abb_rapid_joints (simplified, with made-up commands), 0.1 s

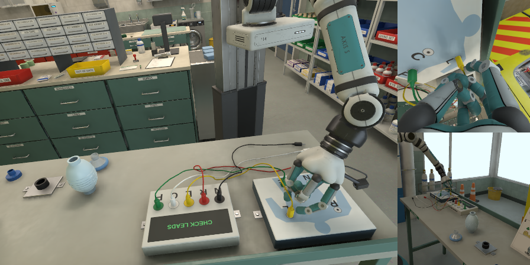R joints 16 72 67 -53 44 115, 680 -321 929, 0 -58 -82, 0 -82 58, 23, tips 0 32 90, 19 -6 147, -3 -11 125, 8 -14 107, -19 -6 146. Torso joints 878. Base. Camera 933 -630 1381, -79 27 -54, 38 92 -10
MoveAbsJ [15.9,72.0,67.1,-53.4,43.8,115.0], v10, fine, tool0;
g_MoveTo 23.2;
Set_thumb [0.0,31.6,89.6];
Set_index [19.3,-6.2,146.8];
Set_middle [-3.2,-11.0,124.8];
Set_ring [7.9,-13.6,107.2];
Set_little [-19.3,-6.0,146.5];
Set_torso [877.5];
Set_base [0.0,0.0,0.0];

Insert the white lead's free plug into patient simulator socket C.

MoveAbsJ [17.4,65.9,70.8,-39.6,42.6,104.3], v600, fine, tool0;
g_MoveTo 29.4;
Set_thumb [0.0,27.8,99.9];
Set_index [18.9,-6.3,146.3];
Set_middle [-10.7,-14.8,114.6];
Set_ring [12.3,-17.0,93.4];
Set_little [-19.2,-6.0,146.5];
Set_base [-0.1,0.0,0.0];
